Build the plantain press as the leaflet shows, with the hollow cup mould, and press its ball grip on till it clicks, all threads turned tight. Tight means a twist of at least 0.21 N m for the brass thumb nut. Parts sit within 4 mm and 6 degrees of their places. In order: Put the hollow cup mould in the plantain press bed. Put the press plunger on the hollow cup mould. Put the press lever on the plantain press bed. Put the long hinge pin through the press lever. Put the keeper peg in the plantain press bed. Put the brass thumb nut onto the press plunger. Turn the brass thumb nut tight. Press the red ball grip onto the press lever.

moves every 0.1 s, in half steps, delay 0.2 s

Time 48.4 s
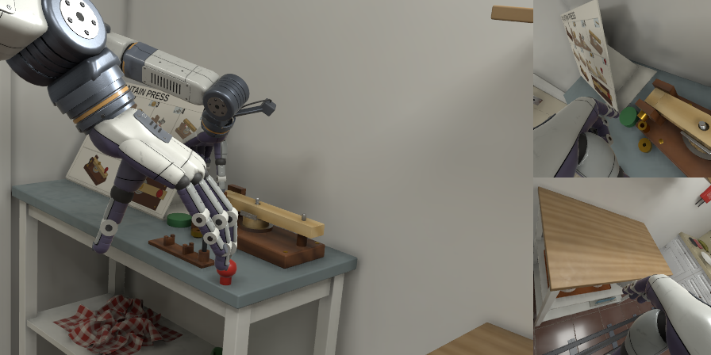C514 R479563419500600500600500501096t515488623i521606624m504606625r487607622l472604602e401491359 L478599625504600502544500410072t515512623i515394624m506457574r490460566l479461559e410532621

Li507500501m499473543
Li507500501m500448544
Lm501446525
Lm501467506
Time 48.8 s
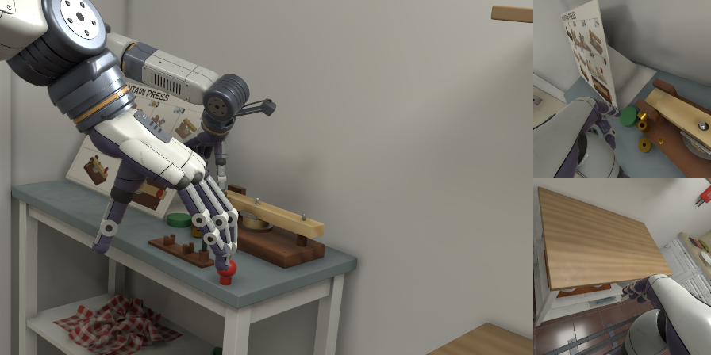C514 R479563419500600500600500501096t515488623i521606624m504606625r487607622l472604602e401491359 L478599625504600502544500410079t515512623i521394624m505442610r490460566l479461559e410532621

Lm501484500
hold
hold
hold
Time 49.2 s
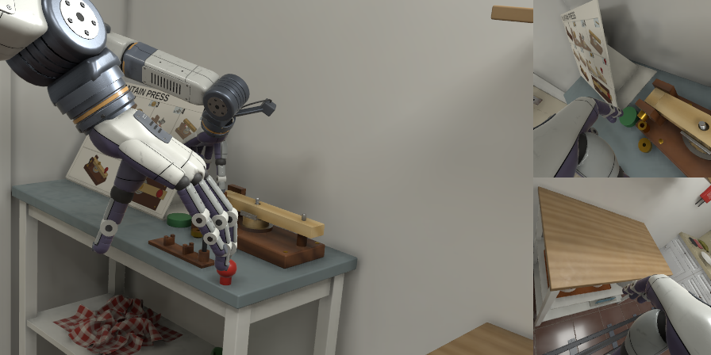C514 R479563419500600500600500501096t515488623i521606624m504606625r487607622l472604602e401491359 L478599625504600502544500410096t515512623i523396625m506396625r490460566l479461559e410532621

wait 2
L500498497t500498501i500501500m500501500
L500492482500502503500t500483502i500512501m500512500
L501486459500506503500i500511500
L502494426498514501500m500511500
L504506398497522503500t500492499i500508499m500511500
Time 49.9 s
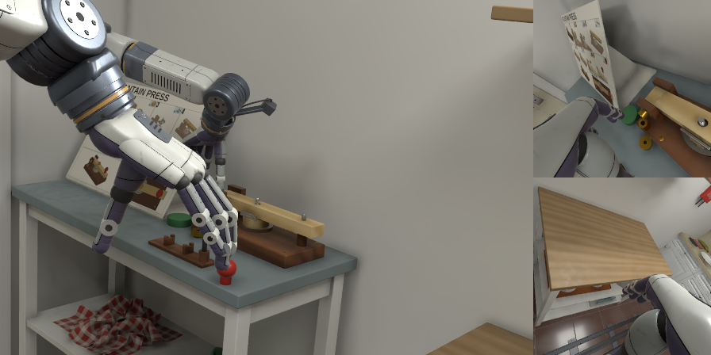C514 R479563419500600500600500501096t515488623i521606624m504606625r487607622l472604602e401491359 L478598622503600502543501410085t515502625i523405627m506401626r490460566l479461559e411532621

L505518387498524504500t500490500i500511500m500512500
L505524390498524504500t500488500i500512500m500512500e544510472
L503528415497516503500t500490500i500511500m500512500
L502526445498508501500t500493499i500503500m500504499r500500499
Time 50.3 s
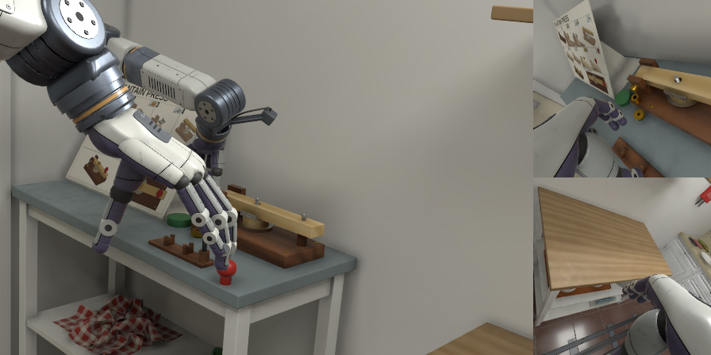C514 R479563419500600500600500501096t515488623i521606624m504606625r487607622l472604602e401491359 L479600601501600501529501404058t515489625i523417625m506416626r490460566l479461559e416533618

L500518473t500499500i500504500m500504500r500500501
L501506492t500495499i500504499m500504499r500499500
Lt501485497i500510499m500510498r500499498l500500498
Lt500495500i500502500m500502500r500500499l501500500
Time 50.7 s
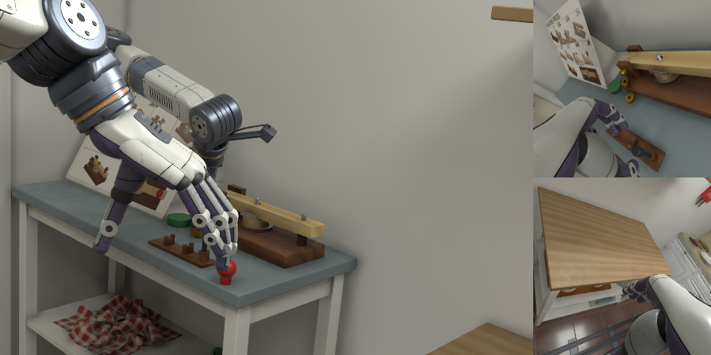C514 R479563419500600500600500501096t515488623i521606624m504606625r487607622l472604602e401491359 L480604591500600500524500403042t515481624i523424625m506424625r490460566l479461559e422536614

L500504500t499499501i500503501m500503501r500501501l500500501
L500518500t499501501i500503500m500503501
L502534499498502501500t500498500i500505500r500500501
L503542500t500496500i500505500m500505500
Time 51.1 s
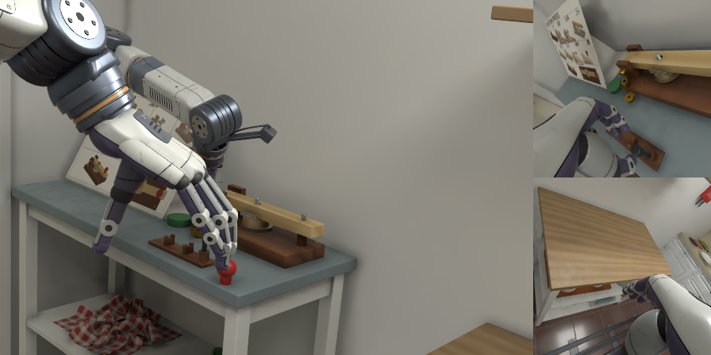C514 R479563419500600500600500501096t515488623i521606624m504606625r487607622l472604602e401491359 L480605591500600500524500403030t515475624i523430625m506430625r490460566l479461559e422536614

L500540500i500504500m500505500
L500524500t500497500i500505500m500505500
L500508500t500497500i500505500m500505500
Lt500497500i500505500m500505500
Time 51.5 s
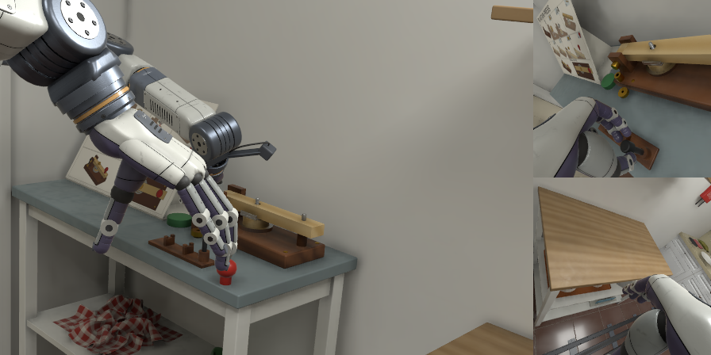C514 R479563419500600500600500501096t515488623i521606624m504606625r487607622l472604602e401491359 L480613591499600499523500403020t515471624i523436625m506436625r490460566l478461560e423539613

Lt500497500i500505500m500505500
L500500500t500499500i500505500m500503500
Lt500501500i500505500m500499500
hold
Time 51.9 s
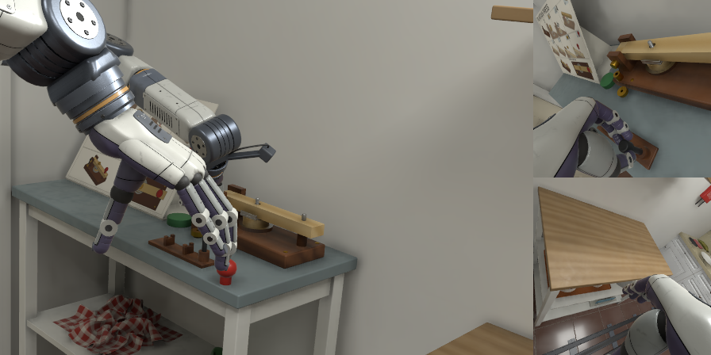C514 R479563419500600500600500501096t515488623i521606624m504606625r487607622l472604602e401491359 L480613591500600500523500403012t515469624i523442626m506441626r490460566l478461560e423539613

Lt501490498i499503499m500505498r500500499l500500499
Lt501482494i499505497m499509496r500500497l501500497
Lt501487497i499503498m500506498
Lt501487496i499505497m500507497r500500497l501499497
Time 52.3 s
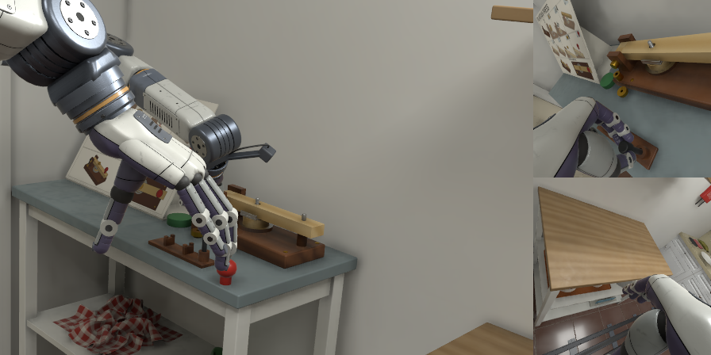C514 R479563419500600500600500501096t515488623i521606624m504606625r487607622l472604602e401491359 L480613591500600500523500403010t515468624i523445626m506442625r490460566l478461559e423539613

Lt501486496i499507498m500508497r500500497l501500497
Lt501485495i499507497m499509496r500500497l500500498
Lt501484495r500500497l500500498
L500496500r500500497l500500498
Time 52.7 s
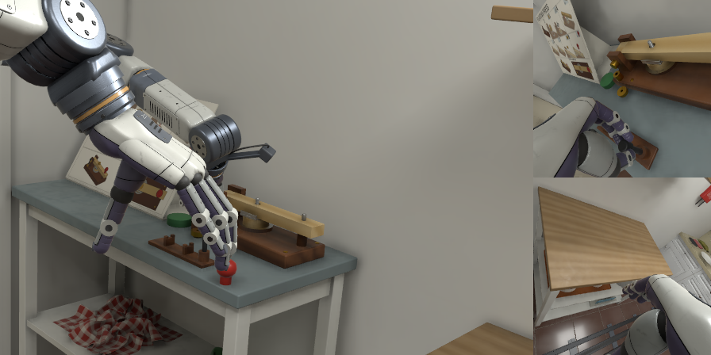C514 R479563419500600500600500501096t515488623i521606624m504606625r487607622l472604602e401491359 L480613591500600500523500403009t516467624i524445625m507441625r490460562l479460555e423539613

L500476500i498506498l500499498
L497452505500498500500
L482440537500490500500m500510496r500499498l500499498e470470526
L465442573500482500500e451464538
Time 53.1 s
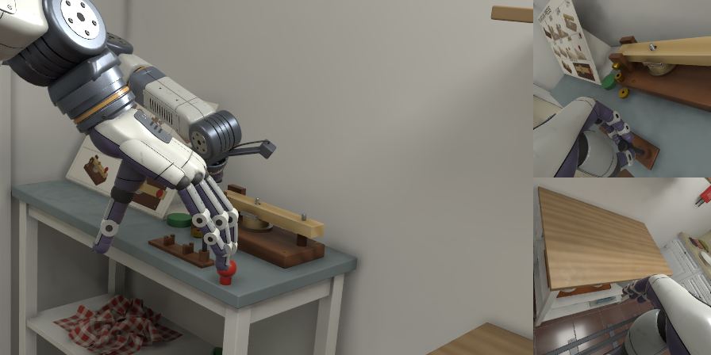C514 R479563419500600500600500501096t515488623i521606624m504606625r487607622l472604602e401491359 L480610591500600500523500403008t516466624i524445625m506441625r490460559l479460553e423539613

L465454602500478500500
L472468617500478500500r499499499l500499499
L490476623500478500500
L507480624500478500500
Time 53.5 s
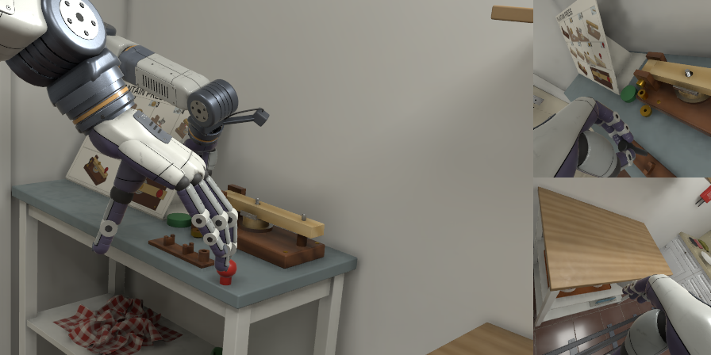C514 R479563419500600500600500501096t515488623i521606624m504606625r487607622l472604602e401492359 L474599607500600499535500406008t516466624i524445625m506441626r490459557l478459551e413532620

L517484623501478502500m499510495r500498499
L516496613503478500500t501482493i498507497m499511494
L511520573502486499500t501480493i498508497m499512494e516502494
L506540532502494499500t501479492i498509497m500512494
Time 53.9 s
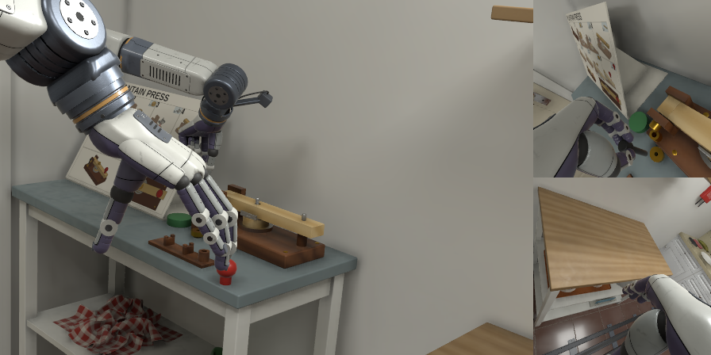C514 R479563419500600500600500501096t515488623i521606624m504606625r487607622l472604602e401491359 L475595633499600499550500413008t516466624i524445625m506442626r490458556l478458551e407531623

L502532506
hold
L502500499
Lt500486495i499505498m499509496
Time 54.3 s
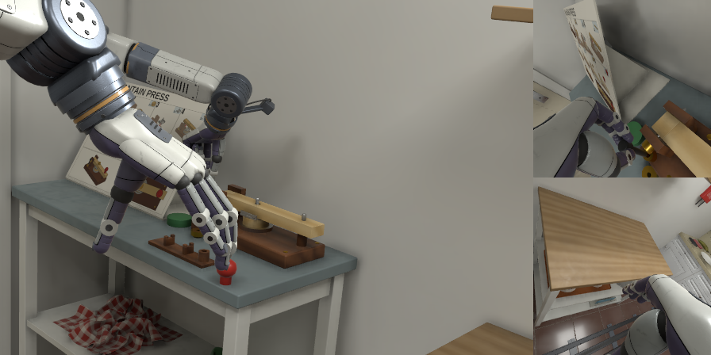C514 R479563419500600500600500501096t515488623i521606624m504606625r487607622l472604602e401491359 L476601640500600500554500416008t516466624i523446625m507442625r490457556l478458550e409532622

hold
L501504502
L500508503
L500510503
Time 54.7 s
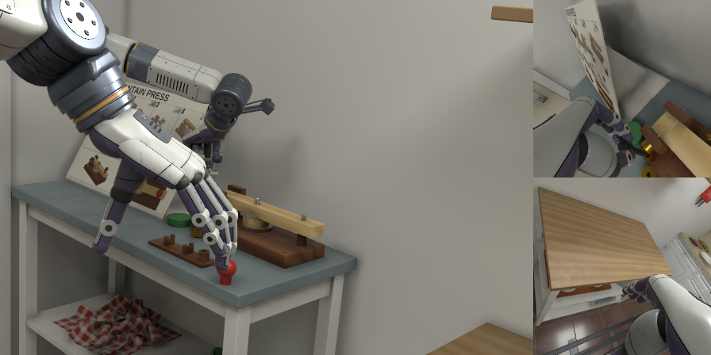C514 R479563419500600500600500501096t515488623i521606624m504606625r487607622l472604602e401491359 L476601640500600500554500416008t516467624i524446625m506442625r490457556l478458550e409532622

L500512500
L500512500
L500512500
L500512500
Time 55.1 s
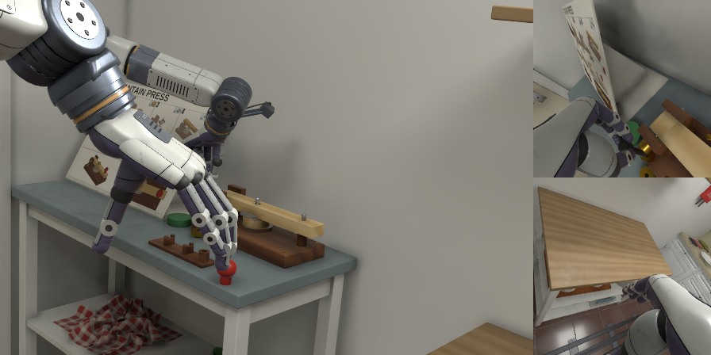C514 R479563419500600500600500501096t515488623i521606624m504606625r487607622l472604602e401491359 L476603640500600500554500416008t516466624i524446625m506442625r490457556l478458550e410533621

L502512499
L500512500
L500512500
L500512500
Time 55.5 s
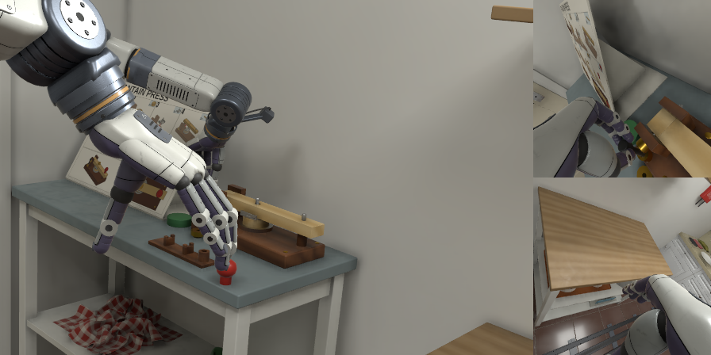C514 R479563419500600500600500501096t515488623i521606624m504606625r487607622l472604602e401491359 L476606640500600500554500416008t516466624i524446625m506442625r490457556l478458550e410534621

L500510500
hold
hold
hold
